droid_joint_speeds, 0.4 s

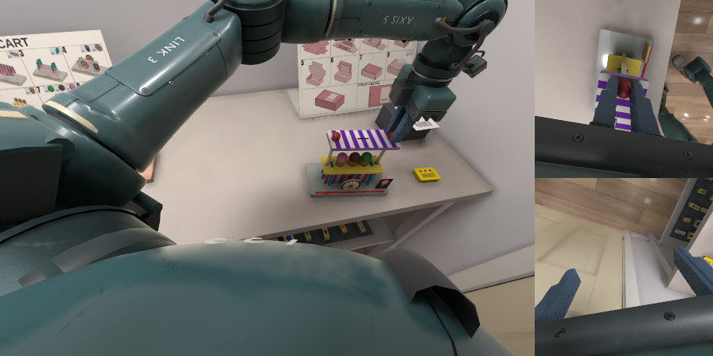R joints 151 70 -117 113 -60 110 -119, 329 -335 1143, 0 0 -100, 30 95 0, 110. L joints 101 2 -101 59 -76 87 -4, 540 -16 970, 1 0 -100, -86 -51 -1, 16. Torso joints 358. Base. Head 31 53. Camera 91 38 1278, 52 31 -79, 51 -86 0

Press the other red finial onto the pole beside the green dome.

[0.01, 0.01, 0.01, 0.02, 0.00, 0.01, 0.01, 0.00, 0.05, 0.00, 0.03, -0.01, 0.03, 0.06, 0.00, 0.75, 0.001, 0.000, 0.000, 0.000, 0.00, 0.00]
